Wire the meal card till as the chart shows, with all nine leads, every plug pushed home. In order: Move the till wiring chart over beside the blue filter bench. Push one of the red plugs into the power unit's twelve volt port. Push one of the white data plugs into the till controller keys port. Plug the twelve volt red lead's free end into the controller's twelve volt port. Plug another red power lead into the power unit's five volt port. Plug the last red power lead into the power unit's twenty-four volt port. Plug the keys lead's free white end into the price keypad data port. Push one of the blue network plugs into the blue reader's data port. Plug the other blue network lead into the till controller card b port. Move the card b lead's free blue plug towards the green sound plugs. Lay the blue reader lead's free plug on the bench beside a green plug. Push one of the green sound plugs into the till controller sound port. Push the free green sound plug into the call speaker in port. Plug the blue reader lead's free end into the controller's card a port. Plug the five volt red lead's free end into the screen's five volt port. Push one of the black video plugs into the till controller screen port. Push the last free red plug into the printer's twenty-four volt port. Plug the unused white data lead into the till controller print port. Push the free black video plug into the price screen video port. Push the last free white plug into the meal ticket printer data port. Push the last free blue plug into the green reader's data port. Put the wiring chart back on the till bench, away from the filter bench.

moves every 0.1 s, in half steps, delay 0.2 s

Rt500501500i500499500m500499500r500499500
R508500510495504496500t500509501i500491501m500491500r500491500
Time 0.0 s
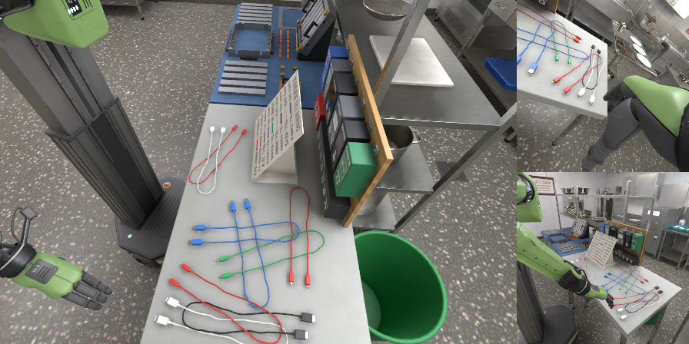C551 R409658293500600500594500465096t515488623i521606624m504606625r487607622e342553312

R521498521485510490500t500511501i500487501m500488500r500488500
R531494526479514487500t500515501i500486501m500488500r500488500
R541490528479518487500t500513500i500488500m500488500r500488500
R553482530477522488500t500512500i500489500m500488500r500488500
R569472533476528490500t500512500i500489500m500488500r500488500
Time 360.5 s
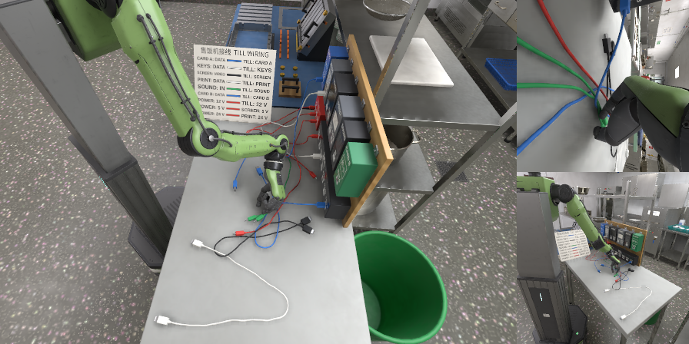C551 R512695366442572461561506421003t516534623i516561624m506543573r490540565e470619373

R500506485t500496501i499505502m500500501r500500501
R501504482498500501500r500500501
R488504481496500502500i498515504
R472506475494500502500i498515503
R464506472494500502500i498513502
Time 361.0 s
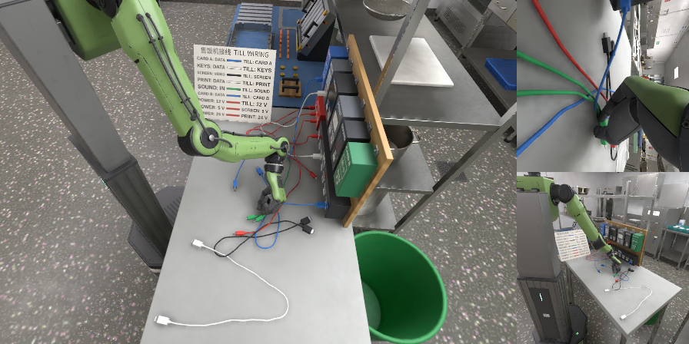C551 R512695363443571460561505421006t515530624i516559624m506543574r490540566e470619372

R463506474495500504500i499510502
R475506482i499507502
hold
Ri500502501
Ri501500500
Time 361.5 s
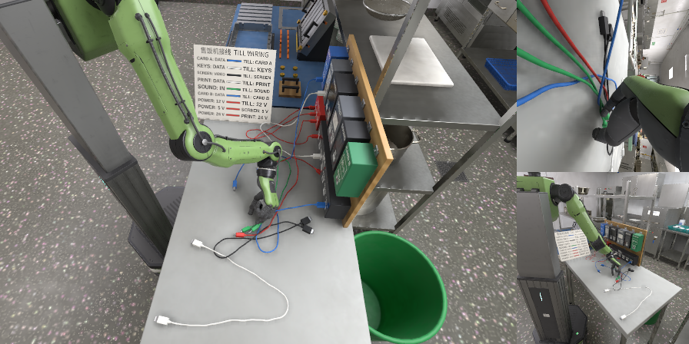C551 R506695358442569457561503421013t515529624i514570627m507543574r490540566e466618368

Ri500499500
R497504499t500498500i501500499
R498494501498500501500
R499480503496500500500i501500499
R499470503496498500500i500499500
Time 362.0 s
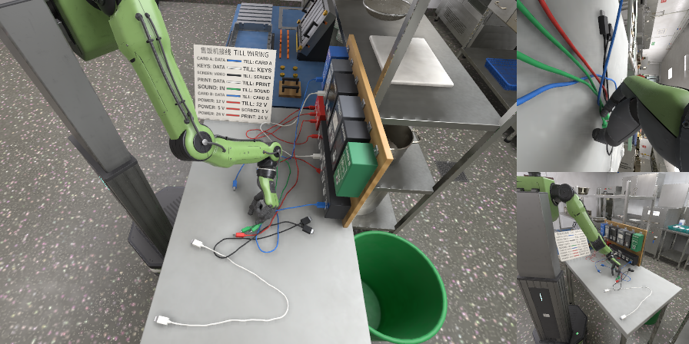C551 R506695358441569457561503421013t515528624i515569626m507543574r490540566e466618368

R501466502496498500500i500498500
R501468502494498500500
R501472502496498500500
R500484500i500499500
hold
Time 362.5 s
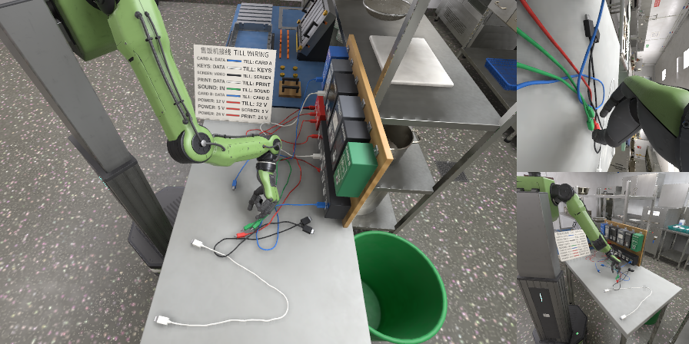C551 R506687358442567453563499422013t515527624i515567626m507543574r490540566e466616365

hold
hold
R498490484494502500500t500499500
R493486468489506500500
R495504472493508499500
R498524486498508501500
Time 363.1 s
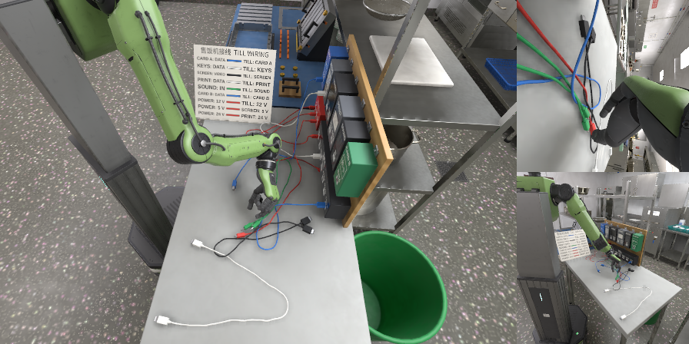C551 R506685357442566451562497422013t515527624i515567626m507543574r490540566e466615363

R500520496
hold
hold
hold
R485510495500500500500
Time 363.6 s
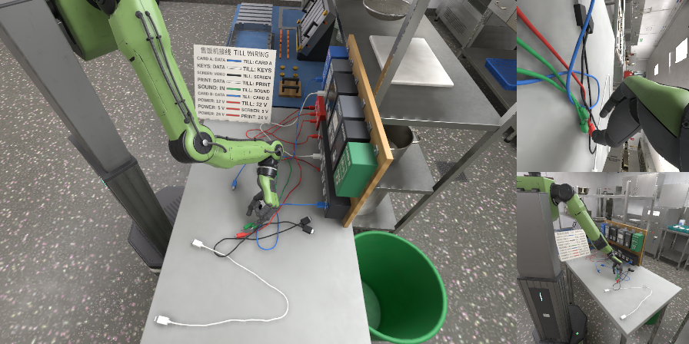C551 R506688353440564452558495419014t515526624i515567626m507543574r490540566e467616364

R475520491
R477524492502500499500
R487524495504500498500
R493520499
R496512502502500499500
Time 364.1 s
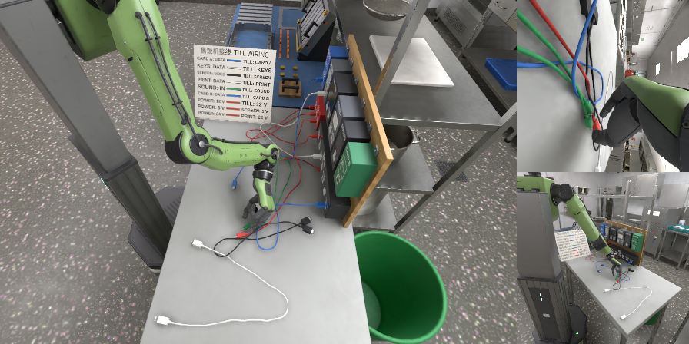C551 R501692351440565454558496419014t515526624i515567626m507543574r490540566e464617364

R497506503502500499500
R496504506
R493506509502500499500
R493506509504500498500
R493506509
